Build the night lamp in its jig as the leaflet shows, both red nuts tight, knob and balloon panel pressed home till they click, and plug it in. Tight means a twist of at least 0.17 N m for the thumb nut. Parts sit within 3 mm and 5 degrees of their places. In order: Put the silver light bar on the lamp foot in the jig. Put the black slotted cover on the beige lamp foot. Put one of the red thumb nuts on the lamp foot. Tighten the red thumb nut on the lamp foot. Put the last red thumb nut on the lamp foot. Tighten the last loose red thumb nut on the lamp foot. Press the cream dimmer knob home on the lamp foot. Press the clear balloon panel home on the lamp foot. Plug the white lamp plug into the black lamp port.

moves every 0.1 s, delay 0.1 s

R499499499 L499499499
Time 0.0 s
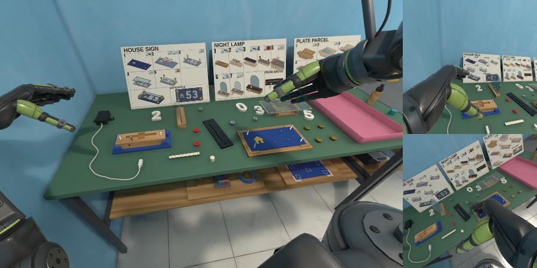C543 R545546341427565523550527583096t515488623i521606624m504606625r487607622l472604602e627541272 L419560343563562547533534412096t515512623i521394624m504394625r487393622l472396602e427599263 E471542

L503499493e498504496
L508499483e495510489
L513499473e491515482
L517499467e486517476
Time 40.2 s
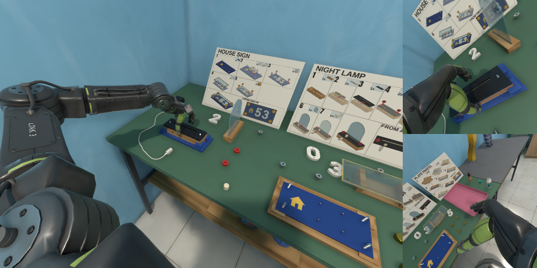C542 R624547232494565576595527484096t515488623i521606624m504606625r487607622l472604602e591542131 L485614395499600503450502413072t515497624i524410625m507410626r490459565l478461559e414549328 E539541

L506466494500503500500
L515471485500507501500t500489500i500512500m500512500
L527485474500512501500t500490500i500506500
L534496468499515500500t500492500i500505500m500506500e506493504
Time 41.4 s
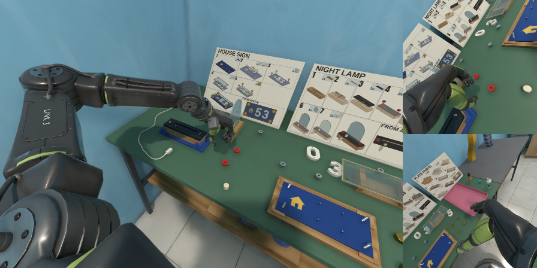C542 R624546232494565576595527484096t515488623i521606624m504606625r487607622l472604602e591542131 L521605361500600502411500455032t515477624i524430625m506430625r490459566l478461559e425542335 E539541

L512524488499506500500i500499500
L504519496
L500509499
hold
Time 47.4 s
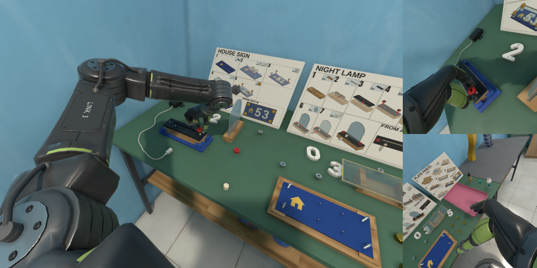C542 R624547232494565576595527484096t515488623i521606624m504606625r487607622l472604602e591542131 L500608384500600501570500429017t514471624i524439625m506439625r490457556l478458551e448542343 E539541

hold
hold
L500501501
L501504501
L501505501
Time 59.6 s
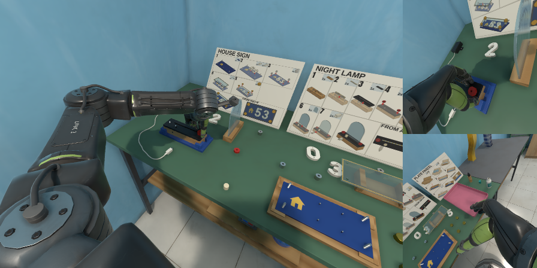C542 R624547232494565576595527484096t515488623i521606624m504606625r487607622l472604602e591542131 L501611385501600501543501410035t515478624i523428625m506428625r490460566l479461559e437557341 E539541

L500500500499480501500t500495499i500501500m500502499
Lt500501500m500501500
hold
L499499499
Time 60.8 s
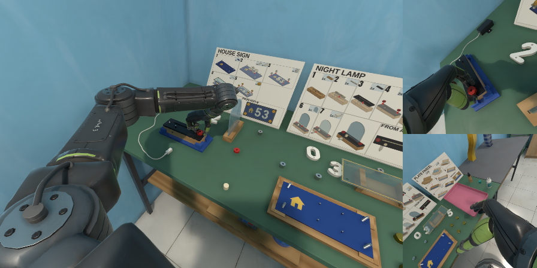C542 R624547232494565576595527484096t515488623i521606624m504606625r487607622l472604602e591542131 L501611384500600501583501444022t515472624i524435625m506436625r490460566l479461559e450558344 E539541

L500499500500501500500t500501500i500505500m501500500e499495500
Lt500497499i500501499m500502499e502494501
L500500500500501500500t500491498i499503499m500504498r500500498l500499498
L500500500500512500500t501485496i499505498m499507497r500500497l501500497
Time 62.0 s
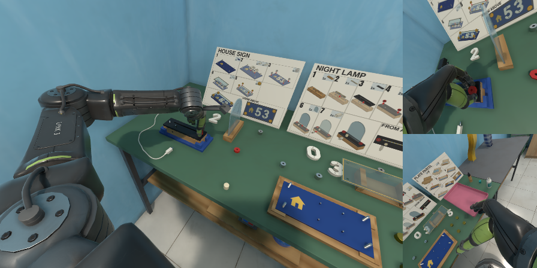C542 R624546232494565576595527485096t515488623i521606624m504606625r487607622l472604602e592542131 L501611384499600500490500401017t516470624i524438625m506439625r491460560l479460554e424555334 E539541

L500498501500540499500
L500498501500537499500t499488496r499499499l500499498
L500498501500536500500
L500498501500536500500
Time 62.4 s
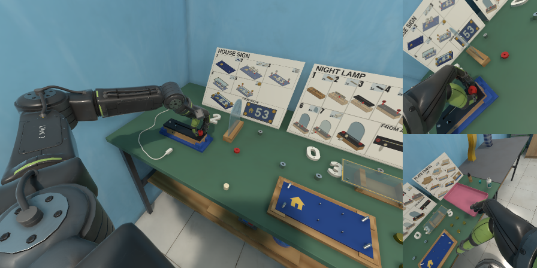C542 R624547232494565576595527484096t515488623i521606624m504606625r487607622l472604602e591542131 L501612384499600500426500433016t516470624i524438625m506439625r490460558l479459552e418554330 E539541

L500498501500536499500t499488497r500499499
L500499501500538499500
L501499501500541500500
L501499501499544500500r500498499e531512516
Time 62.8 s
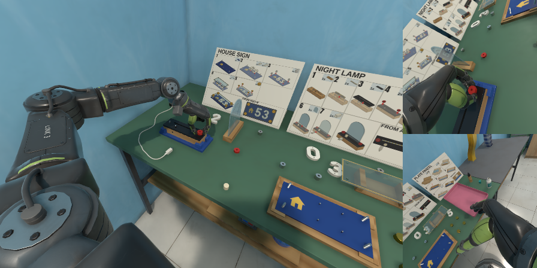C542 R624547232494565576595527484096t515488623i521606624m504606625r487607622l472604602e591542131 L501612384499600502402500483016t516469624i524438625m506439625r490459557l478459551e421555333 E539541

L500499500499549500500
L500500500499551500500
L501499500499545500500
L500499499499534500500t499492498i499505499m500505499
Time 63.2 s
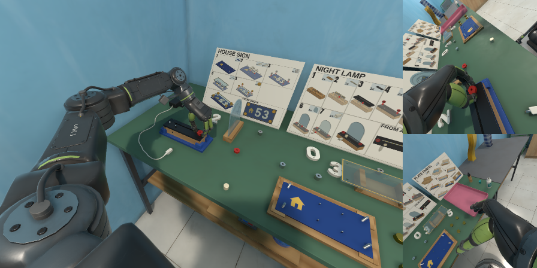C542 R624547232494565576595527484096t515488623i521606624m504606625r487607622l472604602e591542131 L501612384500600502415499552016t516469624i524437625m506438625r490457556l478459551e438560341 E539541

L500499499499519501500t500498500i500502500m500502500
Lt500501500i500499500m500499500
Lt500503500i500496500m500497500
L499499500500499500500t500505499i500494499m500493499r500500501
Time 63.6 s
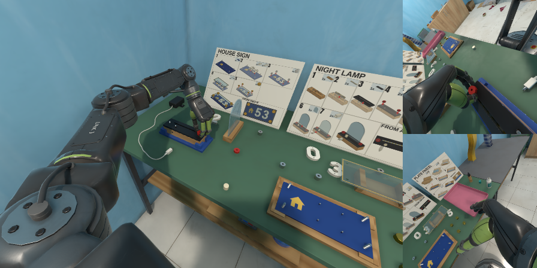C542 R624547232494565576595527484096t515488623i521606624m504606625r487607622l472604602e591542131 L501612384500600501436499576018t517471624i524437626m506438626r490457556l478459551e448560344 E539541

Lt499509500i500491500m500490500r500501502l501502503
L500499499500501500500t499506500i500494500r500502506l500502505
Lm500496500r500501504l500501504
L500499500500497500500r500502506l500501503
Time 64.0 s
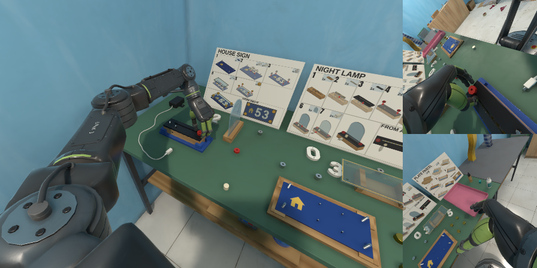C542 R624547232494565576595527484096t515488623i521606624m504606625r487607622l472604602e591542131 L501612384500600501435499576035t516478624i524429625m506428625r490458558l479460553e448560344 E539541

L500499500500485500500r500501505l500499503
L499499500500472500500e468498492
L499499500500460500500l500500503
L499498500500453500500r500500501l501501502
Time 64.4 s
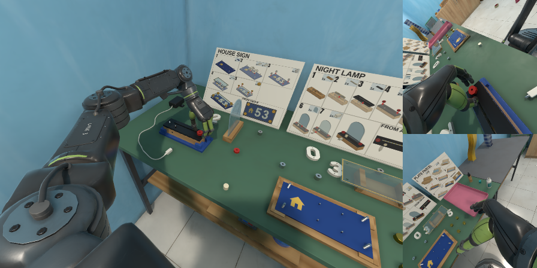C542 R624547232494565576595527484096t515488623i521606624m504606625r487607622l472604602e591542131 L501612384499600501420499560036t516479624i524428625m506428625r490460565l478460557e441560342 E539541

L499498499500451499500l501500501
L500499499500453499500l501500501e463489482
L501499499500457499500
L501498500501461499500
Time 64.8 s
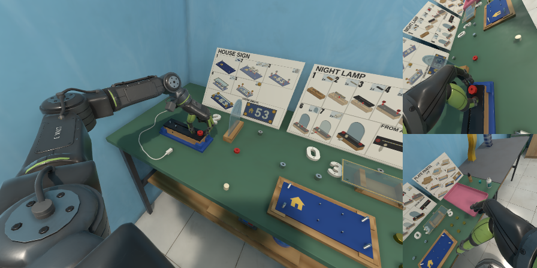C542 R624546232494565576595527484096t515488623i521606624m504606625r487607622l472604602e591542131 L501612384499600500400499493036t516479624i524428625m506428625r490460566l479460559e424557334 E539541

L500499500500463499500
L500500500500463499500
L501500500500464500500
L501499500500462500500
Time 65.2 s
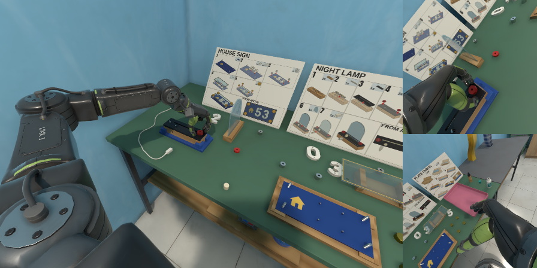C542 R624546232494565576595527484096t515488623i521606624m504606625r487607622l472604602e591542131 L501612384500600501420500440036t516479624i524428625m506428625r490460566l479461560e417555330 E539541

L501499500500457500500
L501500501500454500500
L501500501500451500500
L500500501500449500500
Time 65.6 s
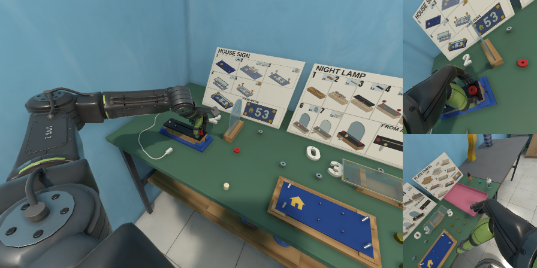C542 R624546232494565576595527484096t515488623i521606624m504606625r487607622l472604602e591542131 L501611384500600501471501404036t516479624i524428625m506428625r490460566l479461560e422556333 E539541

L500501500499448500500
L500501500499450501500i499500500
L500500500499458501500t500495500i499503500m500502500r500500499l500500499e540505513
L500500499499468501500t499500500i499500500m500501500r499500500l500501500
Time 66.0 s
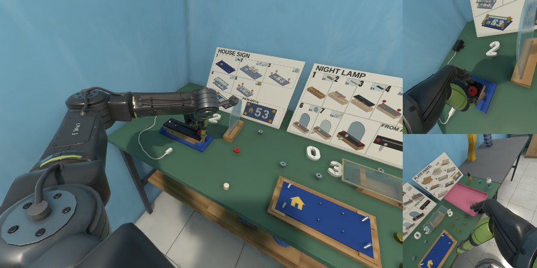C542 R624546232494565576595527484096t515488623i521606624m504606625r487607622l472604602e591542131 L501611385501600501546501411036t516479624i524428625m506428625r490460566l479461560e438559341 E539541

L500500499499482501500t500495499i500503499m500503499r500500499l500500499
Lt500501500i500501500m500501500r500500501l500500501
Lt500495499i500503499m500502499r500500499l500500499
Lt500491498i500505499m500504499r500500497l500500498
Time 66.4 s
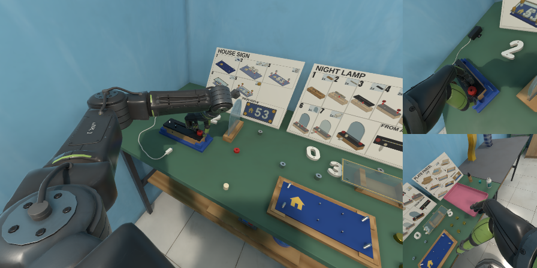C542 R624547232494565576595527484096t515488623i521606624m504606625r487607622l472604602e591542131 L501611384500600501570501429031t515476624i523430625m506430625r490460566l479461559e446561343 E539541

Lt501487498i500506499m500505499r500500497l501500497
Lt500503501i500498501m500499501r500500501l500500501
Lt500506501i500501501m500502501
Li500497501m500503501
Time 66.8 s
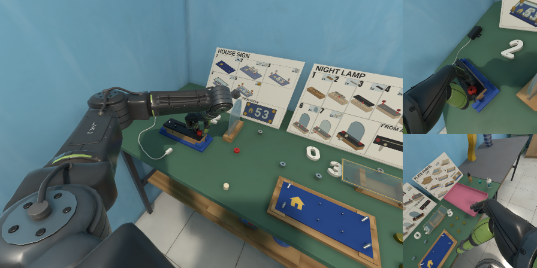C542 R624547232494565576595527484096t515488623i521606624m504606625r487607622l472604602e591542131 L501611384500600501570501429021t515470623i523435624m506434624r490460563l479461557e446561343 E539541

L499499501500499500500
L499499501500498500500m500504500
Lm500505500
L500500500500501500500i500499500
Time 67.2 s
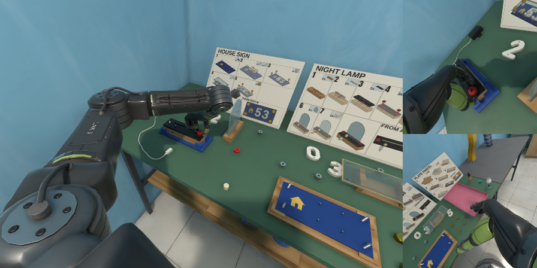C542 R624547232494565576595527484096t515488623i521606624m504606625r487607622l472604602e591542131 L501611384500600501571501430027t515476624i523432625m506437625r490460566l478461559e446561343 E539541

Lm500502500
Lt500495500i500503500m500501499
L501500499500508500500t501490498i500506499m500504498r500500497l501500498
L501499499500520500500t501486497i499508498m500506497
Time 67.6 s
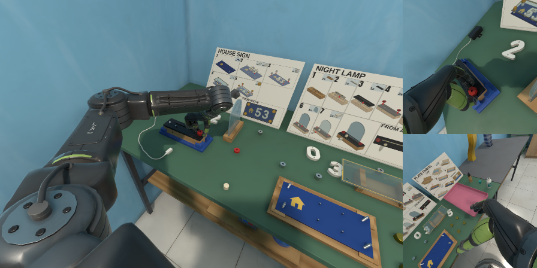C542 R624547232494565576595527484096t515488623i521606624m504606625r487607622l472604602e591542131 L501611385500600501571501429025t515475624i524431625m506439625r490460566l478461559e446561343 E539541

L500499500500534500500t500491498i499504499m500505498r500500497l501499497e470492492
L499499501500545500500t499496500i500501500r500500497l501500497
L499498501501549499500t499497500m500504499r500500497
L500498500500551499500t499495499m500505499r500500497l500500498
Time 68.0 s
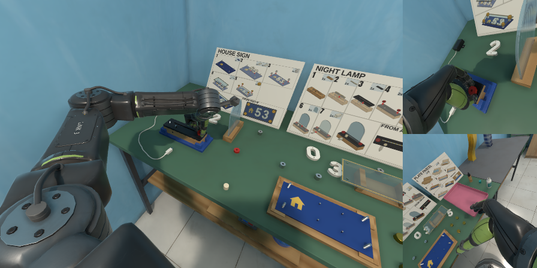C542 R624547232494565576595527485096t515488623i521606624m504606625r487607622l472604602e591542131 L501612384499600500530501405018t516471624i523437624m506439625r490460562l479460556e435558340 E539541

L500498500500550500500t499493498m500505498r500500497l500500498
L500499500501547499500t499491497i500502499m500506497l500500498
L500499500500544499500t499490497i499504499m499507497r500499498l500499498
L500498500500540500500t499490497m499508497r500499498l500499498
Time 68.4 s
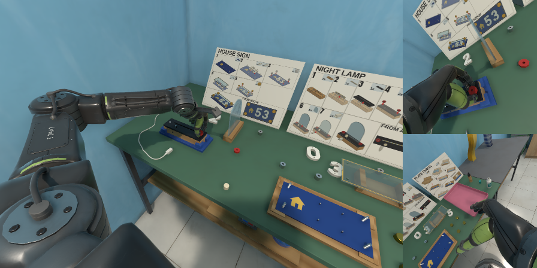C542 R624547232494565576595527485096t515488623i521606624m504606625r487607622l472604602e591542131 L501612384499600501456500410018t516471624i524437625m507439625r490460559l479461554e420557332 E539541

L500498501500537499500
L500498501500537499500t498489498i500505499m500509497r499499499l500499499
L500498501500537499500l500499499e506498505
L500498501500536500500
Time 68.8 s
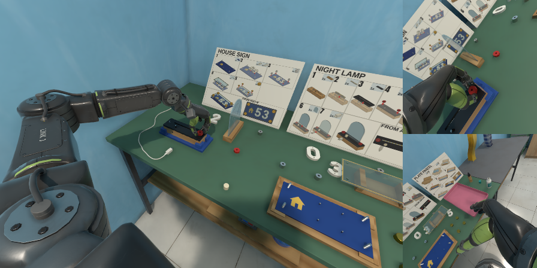C542 R624547232494565576595527484096t515488623i521606624m504606625r487607622l472604602e591542131 L501612384499600501414500450017t517470624i523437625m506440625r490459557l478459552e418557330 E539541

L500498501499539500500t498489496m500509496r500498499l500499499
L500500500499544500500
L500499500499548500500
L500499500499550500500
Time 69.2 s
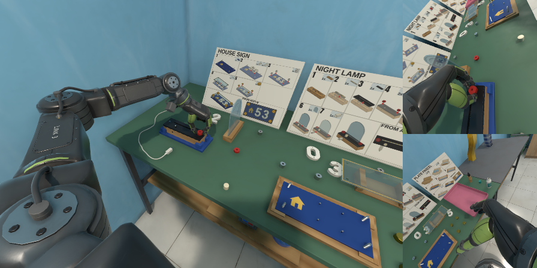C542 R624546232494565576595527484096t515488623i521606624m504606625r487607622l472604602e591542131 L501612384500600502400499508017t517470624i524437625m506440626r490457556l478458551e426558335 E539541

L500499500499547500500
L500499499500539501500
L500499499500526501500t499495499i499503499m500505498
L499499499499512501500t500499500i500499500m500500501
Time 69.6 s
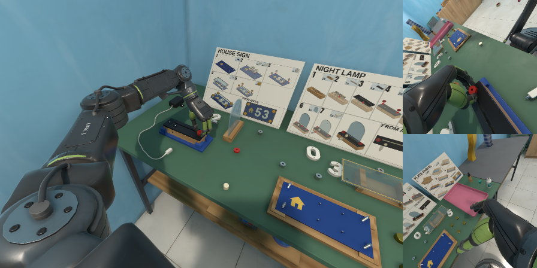C542 R624547232494565576595527484096t515488623i521606624m504606625r487607622l472604602e591542131 L501612384500600502428499569017t516470623i524437625m506440626r490457556l478458551e444560343 E539541

Lt500502500i500497500m500498500
L499499500t500504500i500495500m500496500
Lt499508500i500492500m500488499r500501502l500501501
Li500494500m500488498r500500504l501503503
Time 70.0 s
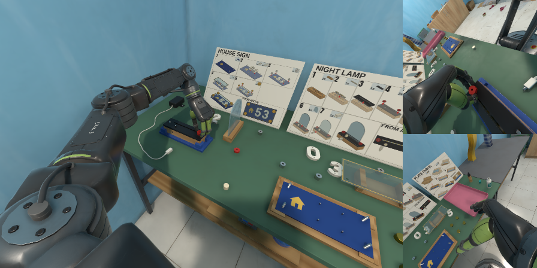C542 R624546232494565576595527484096t515488623i521606624m504606625r487607622l472604602e591542131 L501611384500600501435499576021t517472624i524434625m506437626r490457556l478458551e448560344 E539541

Lt499504500m500491499r500501504l500501504
Lm500498500r500502506l500501503
L500499499500493500500m500501501r500502505l501501506e491497498
L500499500500480500500m500502500r500501504
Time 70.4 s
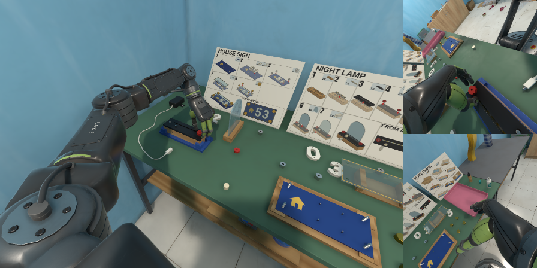C542 R624546232494565576595527484096t515488623i521606624m504606625r487607622l472604602e591542131 L501611384500600501435499576036t516478624i524429625m506426625r490458561l478460554e448560344 E539541

L499499500500467500500
L499499500500457499500m500501500r500500502
L499498500501452499500e452494481
L499498499500452499500
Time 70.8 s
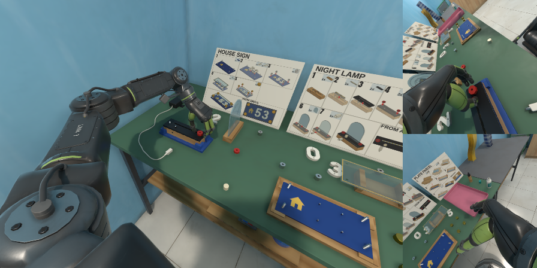C542 R624547232494565576595527484096t515488623i521606624m504606625r487607622l472604602e591542131 L501612384499600501408499539035t515478624i524428625m506428625r490460565l479461559e434560339 E539541

L500498499500454499500
L501498500500459499500
L501498500500462499500
L500500500500463500500
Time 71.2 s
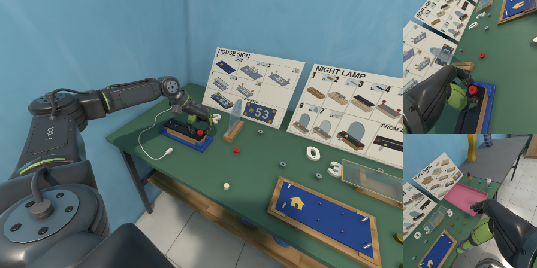C542 R624546232494565576595527485096t515488623i521606624m504606625r487607622l472604602e591542131 L501612384499600501404499472035t515478624i524428625m506428625r490460566l479461559e420557332 E539541

L501500499500463500500
L501500499500463500500
L501499500500460499500
L501499501500456499500
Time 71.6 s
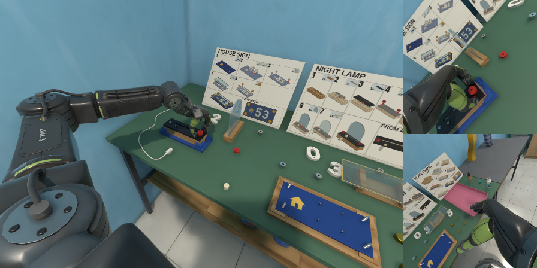C542 R624547232494565576595527484096t515488623i521606624m504606625r487607622l472604602e591542131 L501612384499600501434500425035t515478624i524428625m506428625r490460566l479461559e418556330 E539541

L500500501500453500500
L500500501500450501500
L501500501500449501500
L501501501499448500500e544503519
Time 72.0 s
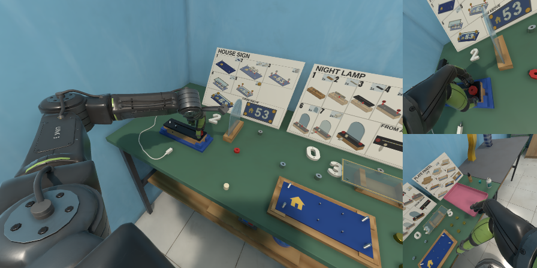C542 R624547232494565576595527484096t515488623i521606624m504606625r487607622l472604602e591542131 L501611384500600501498501400035t515478624i524428625m506428625r490460566l479461559e427559336 E539541

L500501500499452500500m500501499
L500499500500461501500t500495500i499502500m500503499r500500499l500500499
L499500499499474502500t500499500i499500500m500501500r500500501l500499500
L499500499499489501500t500494500i499502500m500503500r500500499l500499499
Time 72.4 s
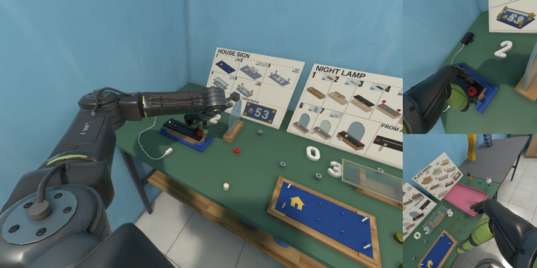C542 R624547232494565576595527484096t515488623i521606624m504606625r487607622l472604602e591542131 L501611385501600502563501422034t515478624i524429625m506429625r490460566l479461559e443561342 E539541

Lt499500500i500500501m500500501r500500501l500500501
Lt500494499i500503500m500503499r500500498l500500499
Lt500502500i501500500m500499500r500500501l500500501
Lt500502501
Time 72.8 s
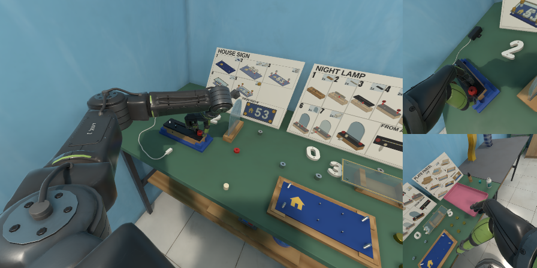C542 R624547232494565576595527484096t515488623i521606624m504606625r487607622l472604602e591542131 L501611384500600501570501428027t515473623i523431625m506432625r490460565l479461559e446561343 E539541

L500500500500499500500t500499501i500504500m500503501r500500501
L500499500500497500500i500504500
L501499500500496500500t500495500i500504500
L501499500500496500500t500495500i500504500m500505500
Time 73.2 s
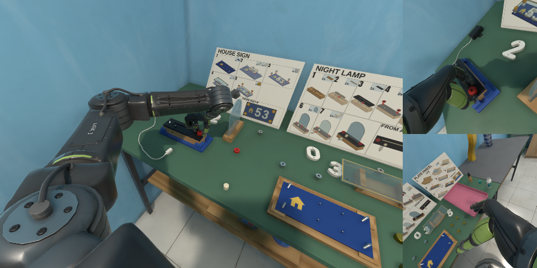C542 R624547232494565576595527484096t515488623i521606624m504606625r487607622l472604602e591542131 L501611384500600501572501430024t515473624i524434625m506434625r490460566l479461560e446561343 E539541

L500500500i500504500m500505500
Lt500501500i500504500m500505500
Li500505500m500500499
Lt500495499i500501500m500503499
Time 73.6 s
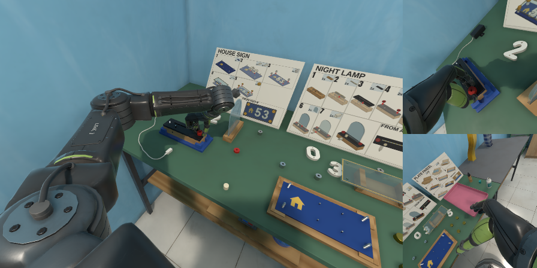C542 R624547232494565576595527484096t515488623i521606624m504606625r487607622l472604602e591542131 L501611384500600501574501432020t515472625i524437625m506437626r490460566l479461560e447562343 E539541

L500500500500502500500t501488497i499502499m500504498r500500498l500500498
L500499500500513500500t501486497i499502499m500506498r500500497l501500497e489495498
L499499500500527500500t501488497i499503499
L499499500500539500500i499505499r500500497l501499497
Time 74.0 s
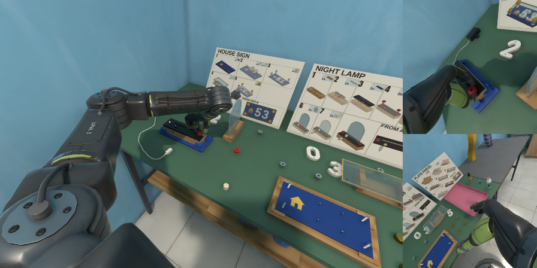C542 R624547232494565576595527484096t515488623i521606624m504606625r487607622l472604602e591542131 L501611384500600501563501423017t516470624i524437625m506437626r490460564l479460557e445561343 E539541

L499499501500548500500i499505498m500506498r500500497
L499499501500551500500t499488496i499506498m500507497l500500498
L499499500500551500500t499486496m500507497r500500497l500500498e459490481
L500499500500549499500t499485495l500500498
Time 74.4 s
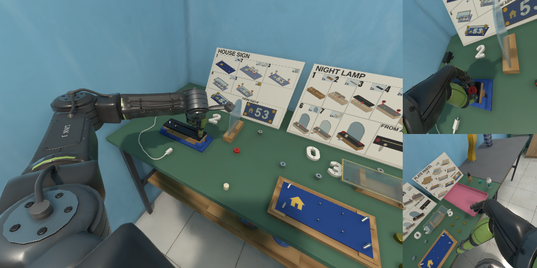C542 R624547232494565576595527485096t515488623i521606624m504606625r487607622l472604602e591542131 L501612384499600500497500400017t517470624i523438625m506438625r490460561l479460555e429559337 E539541

L500498500500547499500r500499497l500499498
L500498501500544499500r500499497l500499498
L500498501500540499500t499486496m499508497l500499498
L500498501500537499500
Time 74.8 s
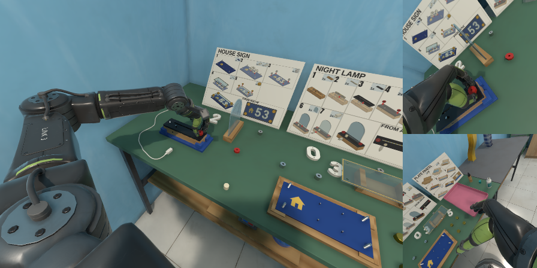C542 R624546232494565576595527484096t515488623i521606624m504606625r487607622l472604602e591542131 L501612384499600500433499425017t516469624i523438625m506437625r490459558l479459552e419556331 E539541

L500498502500537499500t498486496r499499499
L501498502500537499500
L501498501500538499500
L500499501500542500500i499507498r500498499
